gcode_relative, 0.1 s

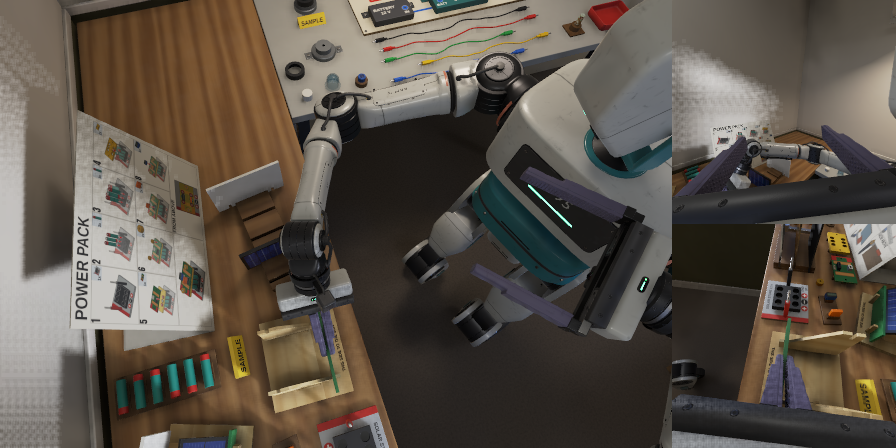R 589 -55 77, 22 54 -82, 93 -37 0, 5. L 339 -9 437, 37 -93 -2, -90 -37 23, 128. Base. Camera 630 16 895, -24 -31 -92, -80 59 1

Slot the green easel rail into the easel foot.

T1 G91 G1 X-0.1 Y0.1 Z-2.4 A0.0 B0.0 C0.0 S0.0
